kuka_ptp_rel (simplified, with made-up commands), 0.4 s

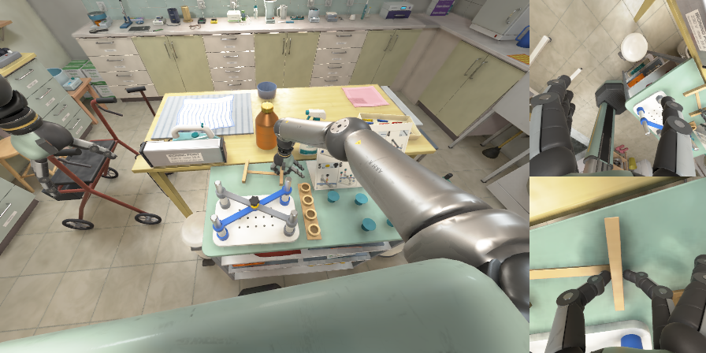R joints 79 7 -128 38 -53 20 -123, 675 -189 24, 5 -1 -100, -24 -97 0, 16, tips 0 -19 144, 23 102 129, 0 15 146, -23 102 129. L joints 136 55 -137 96 -82 24 -107, 516 430 365, -1 0 -100, 65 -76 -1, 126, tips 0 76 145, 23 -74 147, 0 -74 147, -23 -74 147. Torso joints 841. Base. Camera 129 -10 759, 59 -10 -80, -16 -99 0

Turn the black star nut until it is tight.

R: PTP_REL {A1 -0.16, A2 -0.27, A3 -0.17, A4 -0.52, A5 0.04, A6 0.28, A7 -0.07}
R: GRIP(0.0)
R: SET_thumb({thumb_x 0.0, thumb_y 17.8, thumb_z -7.2})
R: SET_index({index_x 0.0, index_y -2.2, index_z 1.7})
R: SET_middle({middle_x 0.0, middle_y -23.1, middle_z -12.5})
R: SET_ring({ring_x 0.0, ring_y -1.6, ring_z 1.8})
L: PTP_REL {A1 -0.05, A2 -0.05, A3 -0.01, A4 -0.08, A5 0.02, A6 0.03, A7 -0.04}
